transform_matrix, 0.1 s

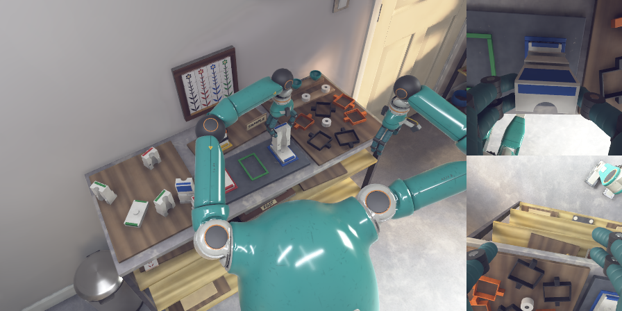R 342 -407 181, 1 0 -100, -53 85 -1, 99, tips 0 -59 145, 12 57 147, -12 57 147. L 520 -86 148, 0 -1 -100, 28 -96 1, 52, tips 0 37 145, 12 -32 146, -12 -32 146. Base. Camera -364 192 1117, 64 -6 -77, -19 -98 -8
right matrix: -0.846 -0.533 0.006 0.342 -0.533 0.846 -0.003 -0.407 -0.004 -0.006 -1.000 0.181; gripper: 0.099; thumb: 0.000 -0.059 0.145; index: 0.012 0.057 0.147; middle: -0.012 0.057 0.147
left matrix: 0.960 0.280 -0.001 0.520 0.280 -0.960 -0.012 -0.086 -0.004 0.011 -1.000 0.148; gripper: 0.052; thumb: 0.000 0.037 0.145; index: 0.012 -0.032 0.146; middle: -0.012 -0.032 0.146
base: 0.000 0.000 0.000

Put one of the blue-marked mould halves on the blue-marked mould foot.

right matrix: -0.846 -0.533 0.007 0.342 -0.533 0.846 -0.003 -0.407 -0.004 -0.006 -1.000 0.182
left matrix: 0.960 0.279 -0.002 0.520 0.279 -0.960 -0.010 -0.087 -0.004 0.009 -1.000 0.142; gripper: 0.037; thumb: 0.000 0.006 0.135; index: 0.012 -0.007 0.139; middle: -0.012 -0.007 0.139
